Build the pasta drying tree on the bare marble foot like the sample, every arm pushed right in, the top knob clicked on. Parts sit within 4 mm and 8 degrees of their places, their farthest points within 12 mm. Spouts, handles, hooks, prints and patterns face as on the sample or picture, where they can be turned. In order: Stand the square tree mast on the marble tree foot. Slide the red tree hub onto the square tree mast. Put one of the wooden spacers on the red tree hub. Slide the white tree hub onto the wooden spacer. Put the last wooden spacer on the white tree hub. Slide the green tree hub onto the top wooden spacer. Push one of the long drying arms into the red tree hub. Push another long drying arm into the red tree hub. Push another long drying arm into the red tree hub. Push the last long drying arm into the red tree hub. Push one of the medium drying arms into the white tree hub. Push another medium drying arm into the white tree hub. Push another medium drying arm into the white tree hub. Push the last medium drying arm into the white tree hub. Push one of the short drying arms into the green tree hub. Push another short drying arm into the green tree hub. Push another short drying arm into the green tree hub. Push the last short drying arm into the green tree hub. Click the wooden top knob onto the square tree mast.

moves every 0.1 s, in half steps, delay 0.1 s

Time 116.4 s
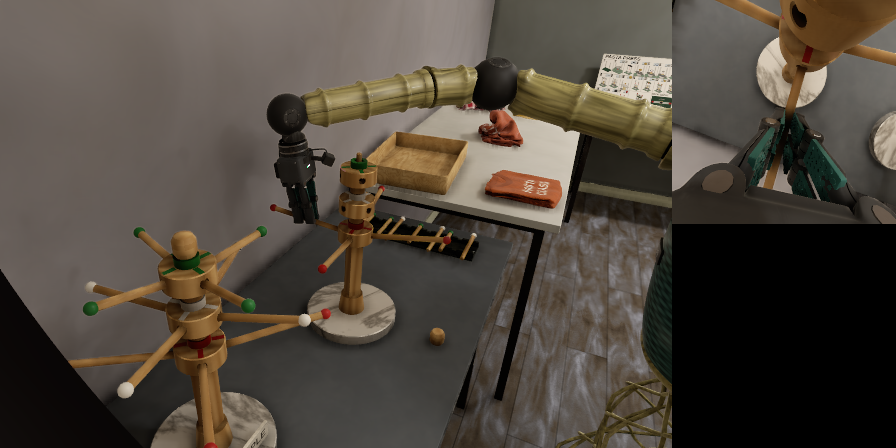C528 R483626491515599495464501407010e590558525

R502500499
R497502500
R496502501
R496500501
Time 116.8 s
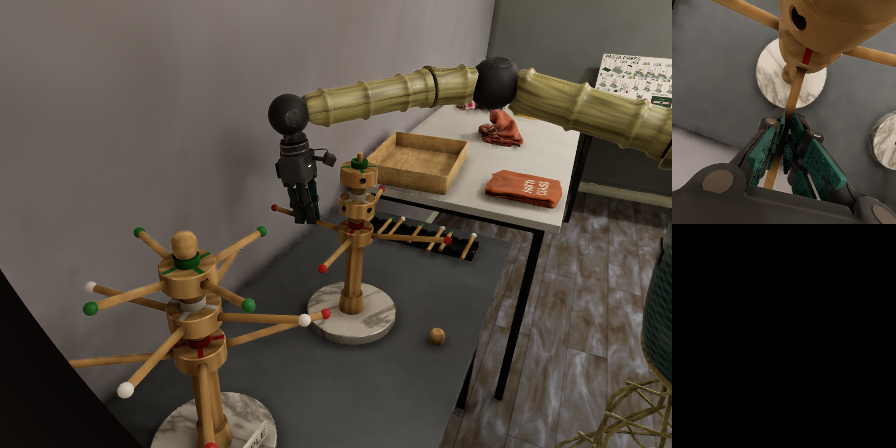C528 R484626491515599495464501407010e590558526

hold
hold
R500500500
R502500499
R502500499501502502500
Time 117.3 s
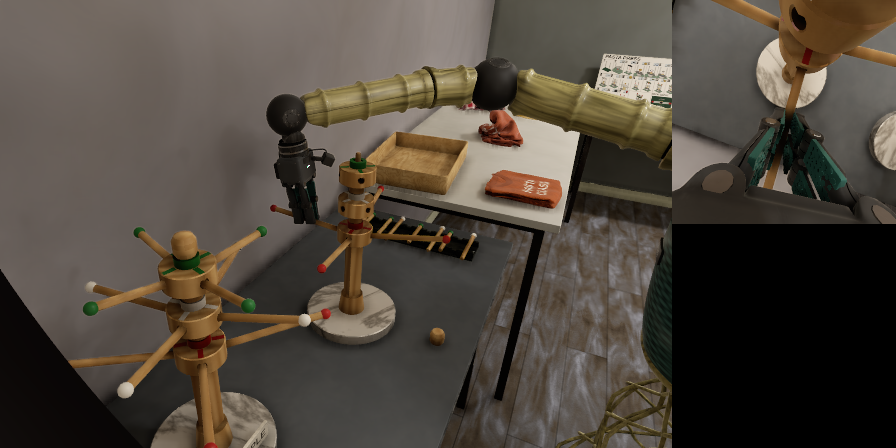C528 R483626491516599495464501407010e590558525

R504500499497500502500
R504500502477496509500
R504498505457494516500e545546569
R506500505446492521500
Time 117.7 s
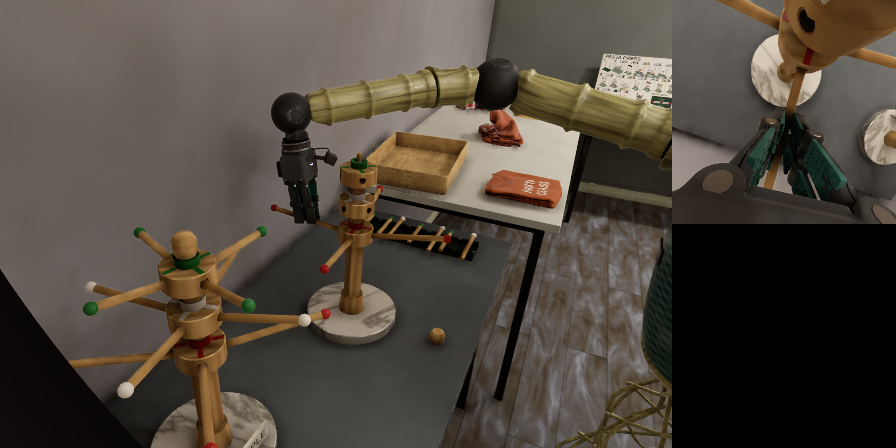C528 R483626491511598485466489407010e592559529

R505502504452492520500
R502502499490496503500
R500500493531504488500
R501500487552506480500e454442432
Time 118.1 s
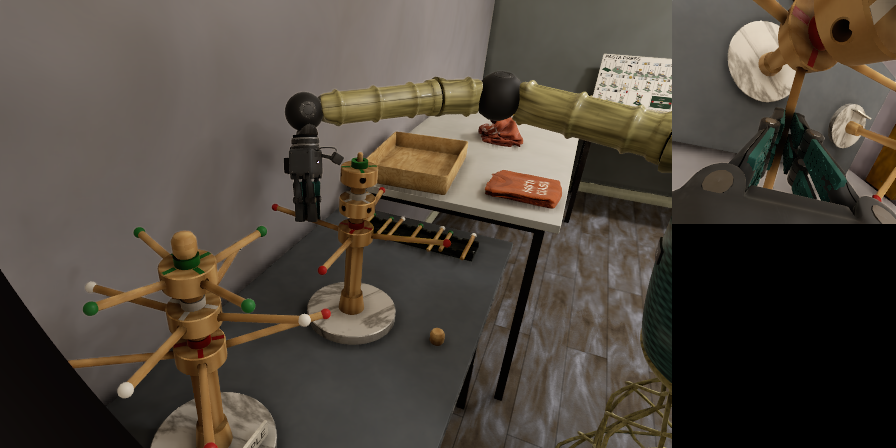C528 R484626492505594466470469410010e599568539

R503500490552508480500e457452430
R505502496533506488500
R503502498
R502502499
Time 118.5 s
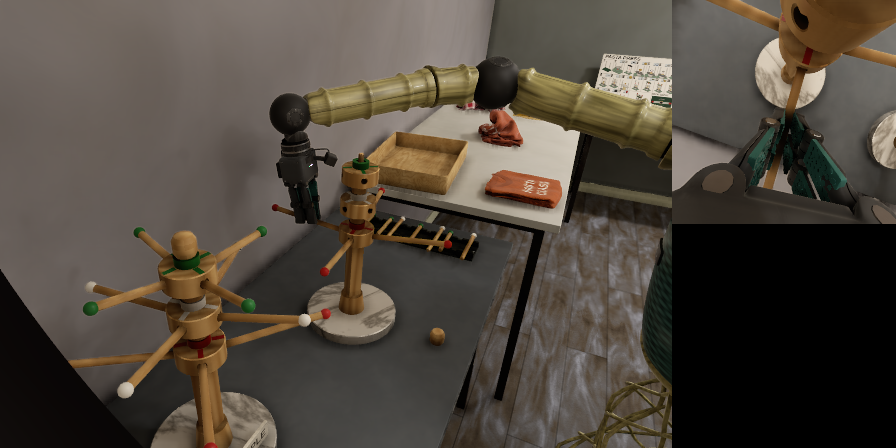C528 R484626491514599495464500407010e591558527

R500502500
R497504500
R496504501
hold
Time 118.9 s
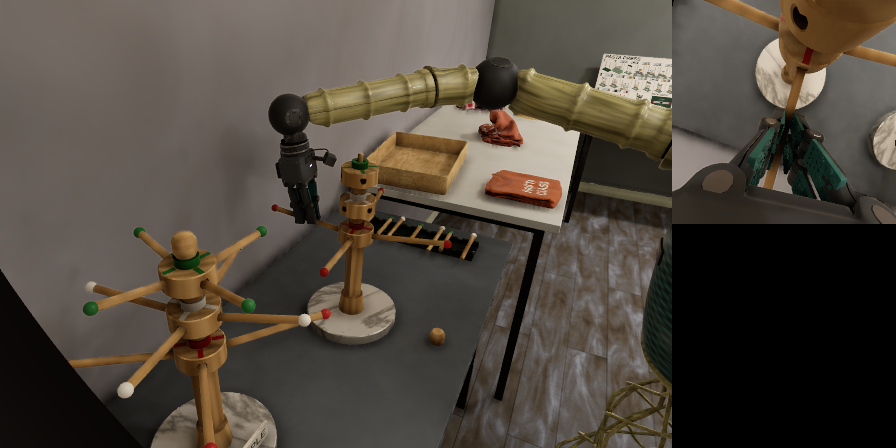C528 R484626491515599494464500407010e591558526

hold
hold
R500502500501500502523
hold
hold
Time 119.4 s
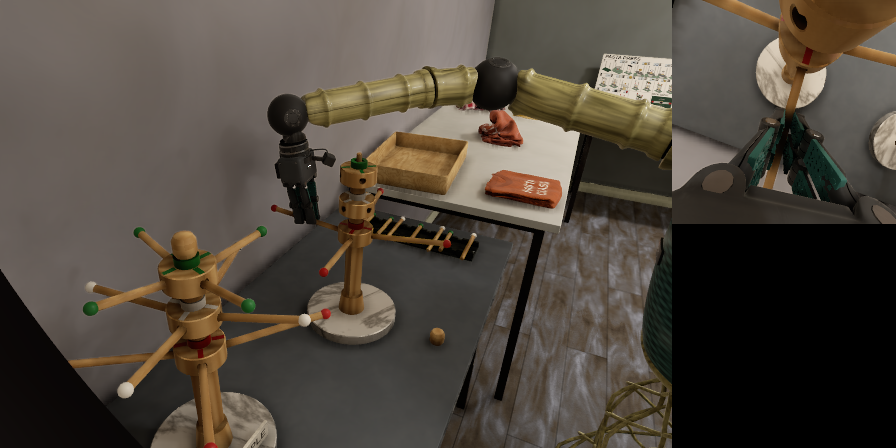C528 R483626491515599495464501407015e590558525

hold
R500498500500500500500
hold
R499496498
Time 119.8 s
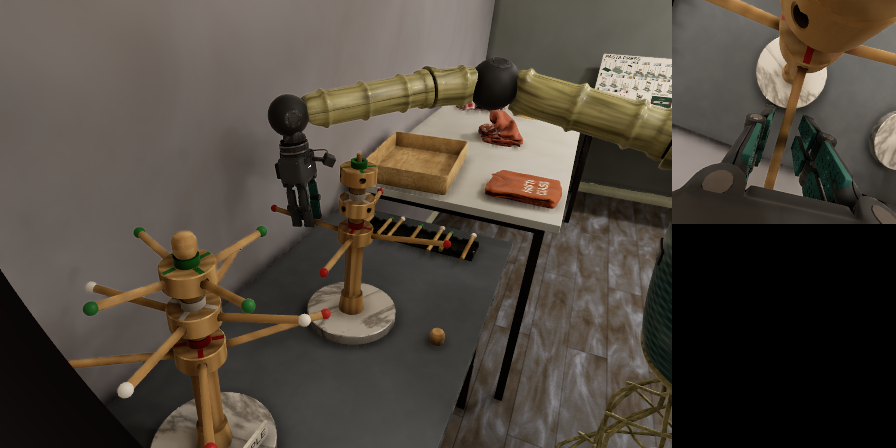C528 R483626491515599495464501407033e590558526

R496486501
R494474505
R493462510
R499460523499506498500
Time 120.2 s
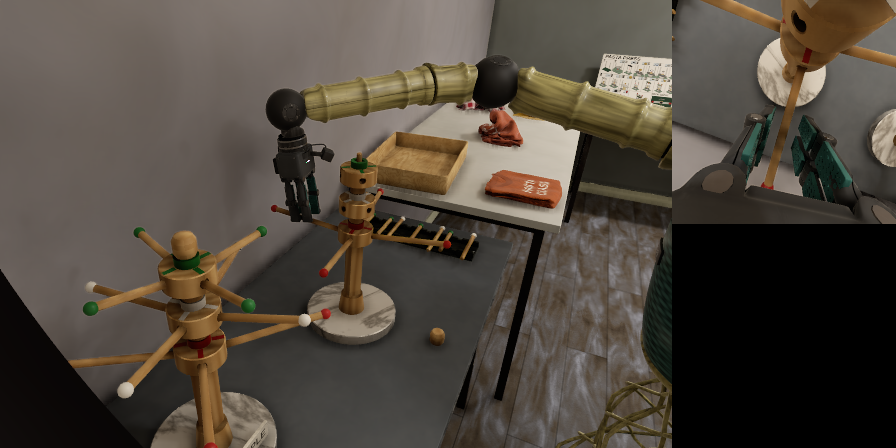C528 R482622492515599495464501407033e590557525

R510462537499512498500e513490518
R522476558499524496487e525496534
R532494575499536496500e536500550
R536516585498548497500
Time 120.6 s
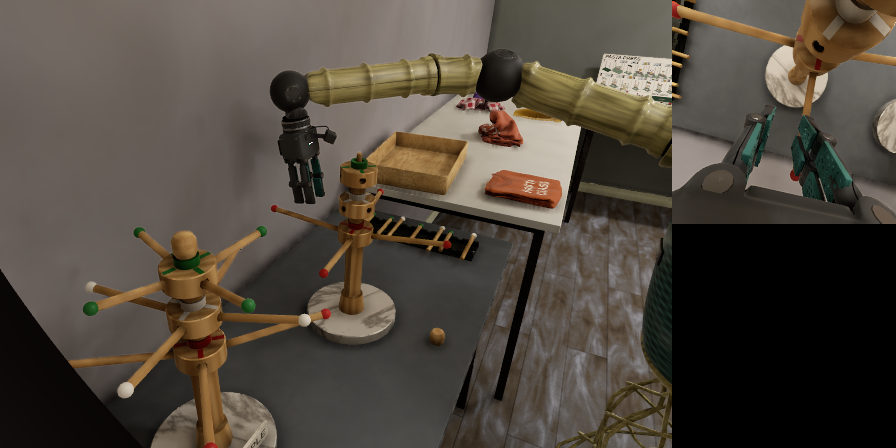C528 R485616502516598492451501413029e593554528

R536534590496554498500
R535546593496556495500e552524561
R534552594496558495500e551532560
R533556590496556498500e548528556
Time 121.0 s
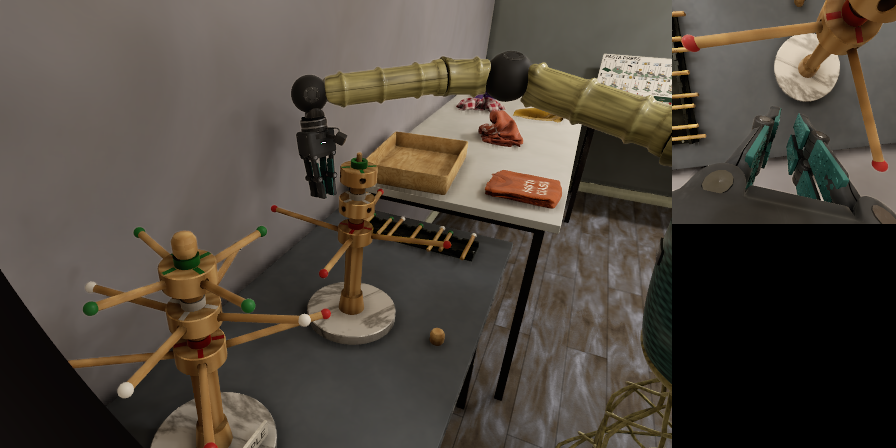C528 R494625525513598482417501444020e606559545

R531556591497554500500e551530554
R531558591497552500500
R530558589497550500500
R531556591497550500500
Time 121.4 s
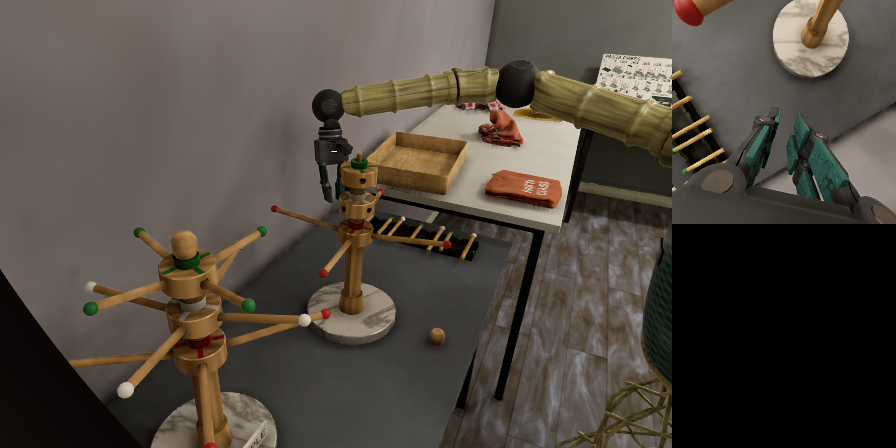C528 R500637543506597476403500476020e615564554

R532556593497548500500e548532539
R532558593497546500500e546538536
R531558591497544500500e542534531
R531556591497540502500e538532529
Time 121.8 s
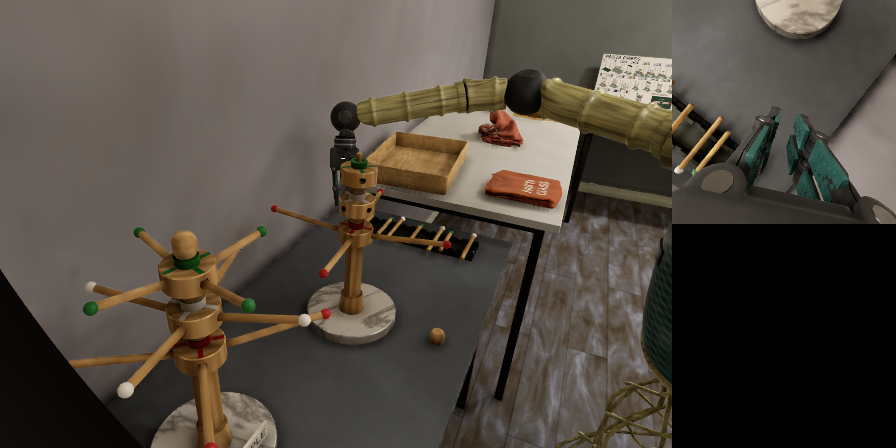C528 R507649563497596473401501513020e625570562

R532554593497538502500e538530525
R531554591498534501500e531532519
R532556593498528501500e523538515
R530554587498520501500
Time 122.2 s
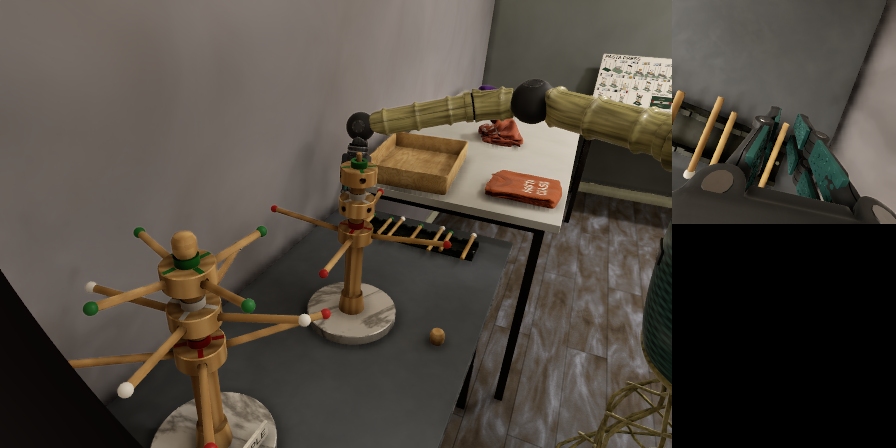C528 R514662584489596473408501539020e633578567

R529550578501512502500
R521536559501506502500
R514524537
R506514518
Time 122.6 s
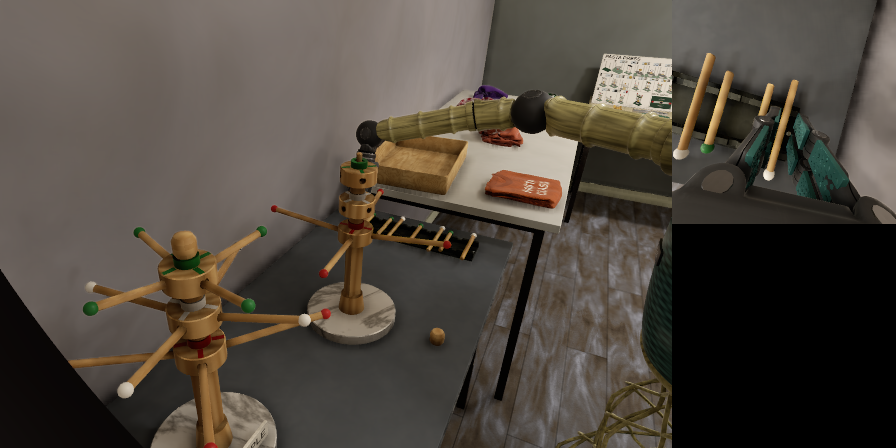C528 R520672599486595473412500547020e634585568

R502506506
hold
hold
hold
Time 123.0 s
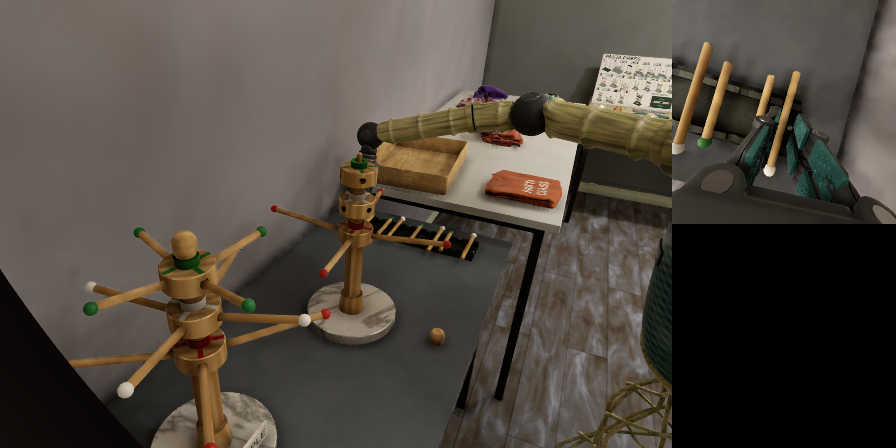C528 R520673601486595473412500547020e634586568

hold
R500498497
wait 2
R499498498
hold
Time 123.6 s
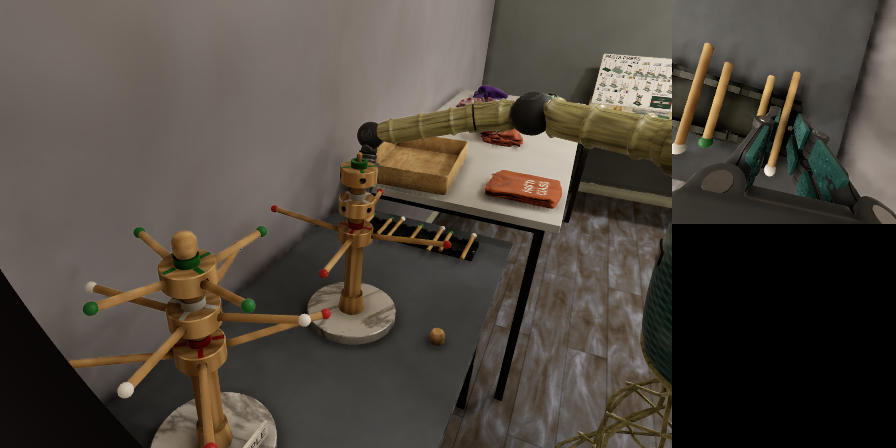C528 R520673601486595473412500547020e634586568

R499500498
R500508500
R502518499
R500528497
R499534498
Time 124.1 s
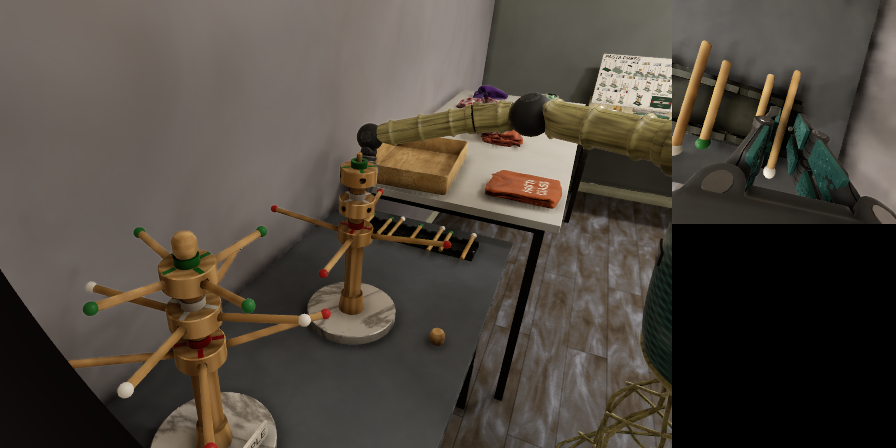C528 R520675601486595473411500547020e634587568

R499530498
R502520499
R500508500
Re502508499
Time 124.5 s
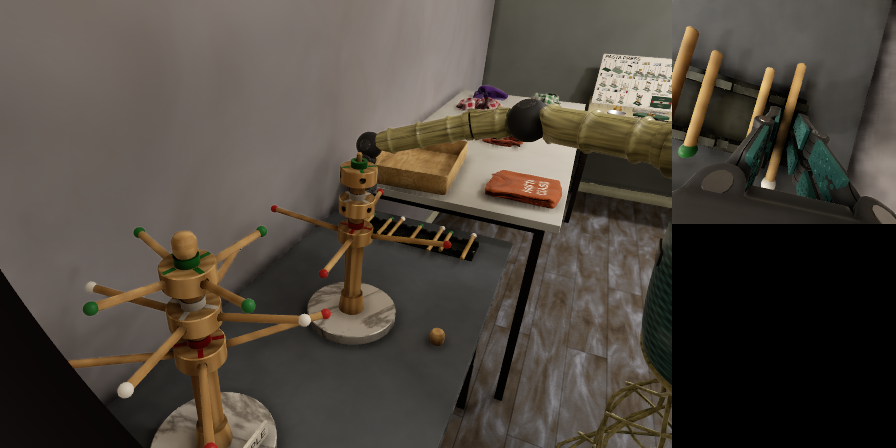C528 R520681601486595473412500547020e632590567

hold
hold
hold
R500498497500500500480
hold
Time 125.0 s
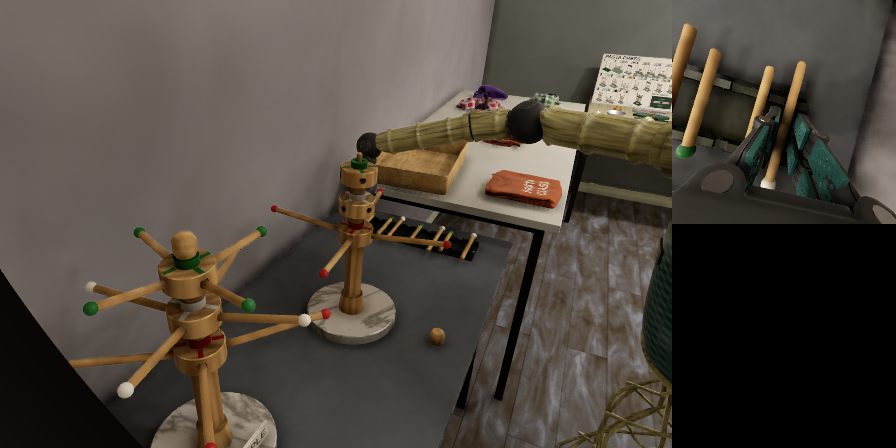C528 R520682601486595473412500547020e632592566

hold
hold
R500500500
hold
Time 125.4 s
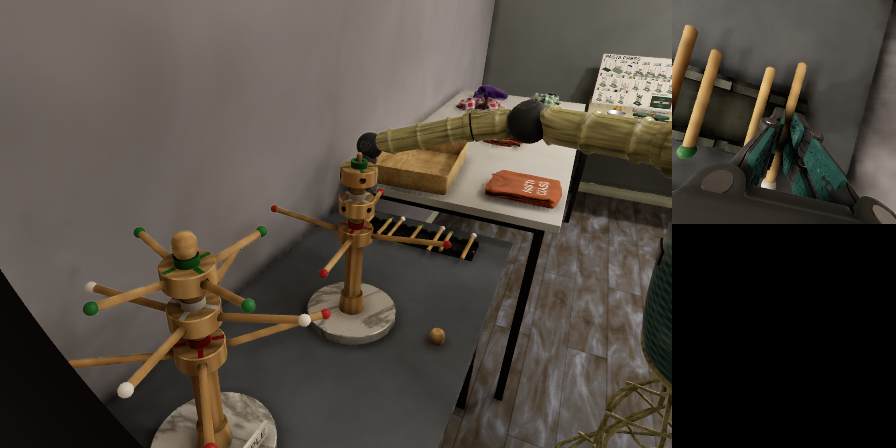C528 R520681601486595473412500547010e632591567

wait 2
R499490498
R499478496
R496458488500508500500
R491440474502516499500
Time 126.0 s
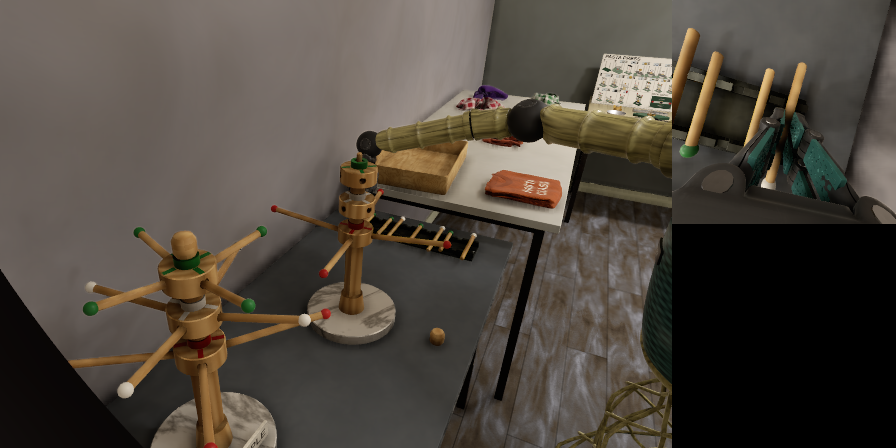C528 R520680600486595473412500547010e633590567

R484426455502526499500e528448519
R478422435503536498500
R471422422502546496500
R466424411502552496500
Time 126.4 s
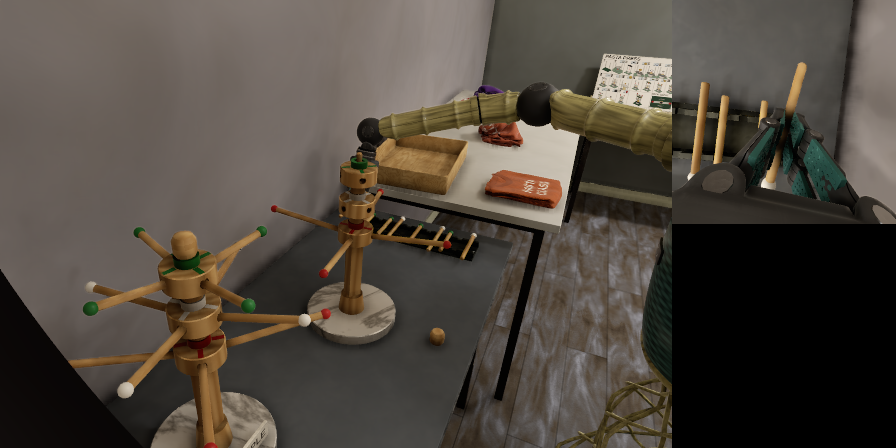C528 R516663589481596479425499566010e639574571

R466428409502554496500e493430493
R467432410501556494500e484432485
R464436413501558494500e472432476
R463438411501560494500e464428467
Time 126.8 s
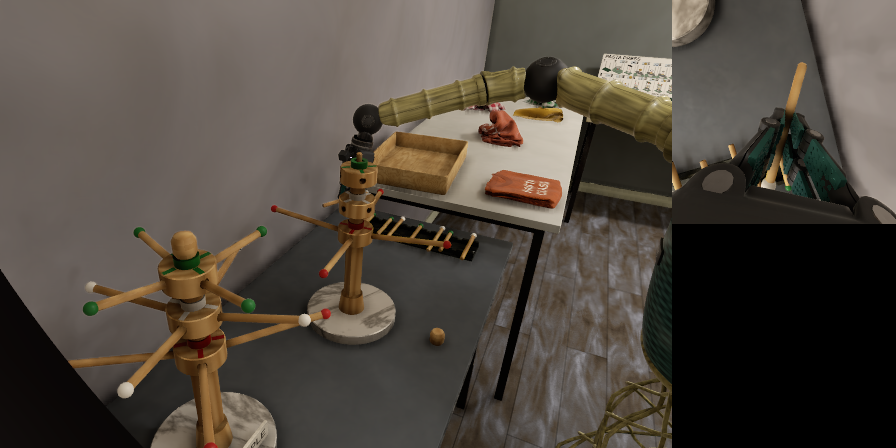C528 R510649572477597488454500589010e638562569

R463440411501560494500e458428459
R462438409501564494500e449428450
R462440409500566493500e443434442
R460442408498568494500e439434433
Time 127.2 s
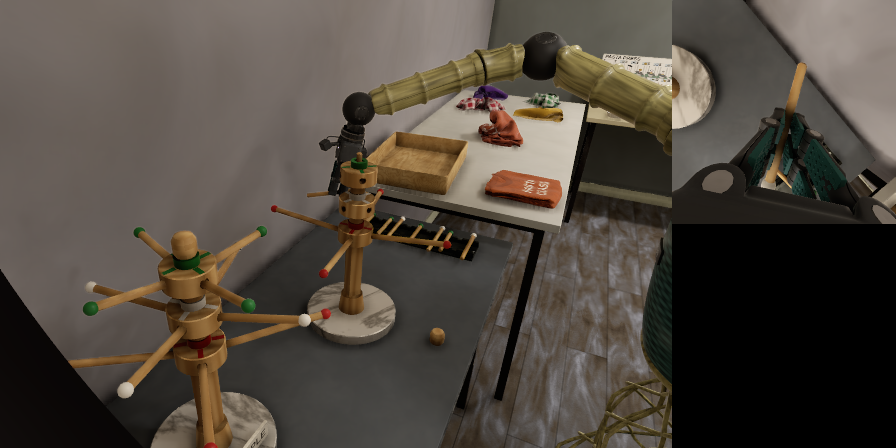C528 R501636552478598500499500600010e629546560

R461444405499572496500e438434424
R460444400499574496500e436442418
R460446400499576496500e435452414
R461450398498578497500e434456409
